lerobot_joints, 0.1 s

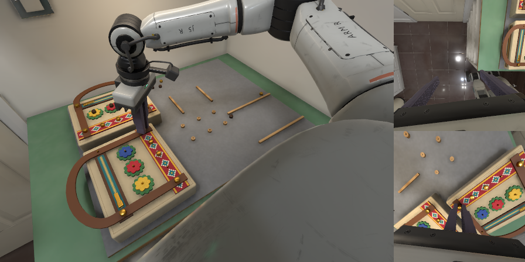R joints 101 40 -106 95 -84 74 18, 515 -182 86, 10 7 -99, -59 81 0, 12. L joints 145 60 -126 113 118 -93 45, 380 300 247, 0 0 -100, 0 -100 0, 128. Torso joints 371. Base. Head -41 48. Camera 128 -52 488, 50 -44 -75, -66 -75 0
{"right_j1.pos": 101.0, "right_j2.pos": 40.1, "right_j3.pos": -105.7, "right_j4.pos": 94.9, "right_j5.pos": -84.3, "right_j6.pos": 74.2, "right_j7.pos": 17.5, "right_grip.pos": 10, "left_j1.pos": 144.8, "left_j2.pos": 59.6, "left_j3.pos": -125.6, "left_j4.pos": 112.6, "left_j5.pos": 118.3, "left_j6.pos": -93.4, "left_j7.pos": 45.4, "left_grip.pos": 100, "t1.pos": 371.0, "forward.pos": 0.0, "left.pos": 0.0, "turn_left.pos": 0.0, "pan.pos": -41.5, "tilt.pos": 48.2}

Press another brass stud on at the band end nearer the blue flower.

{"right_j1.pos": 100.6, "right_j2.pos": 39.7, "right_j3.pos": -105.8, "right_j4.pos": 94.2, "right_j5.pos": -83.9, "right_j6.pos": 74.3, "right_j7.pos": 17.1, "right_grip.pos": 0, "left_j1.pos": 144.8, "left_j2.pos": 59.6, "left_j3.pos": -125.6, "left_j4.pos": 112.6, "left_j5.pos": 118.3, "left_j6.pos": -93.4, "left_j7.pos": 45.4, "left_grip.pos": 100, "t1.pos": 370.7, "forward.pos": -0.1, "left.pos": 0.0, "turn_left.pos": 0.0, "pan.pos": -41.4, "tilt.pos": 48.2}
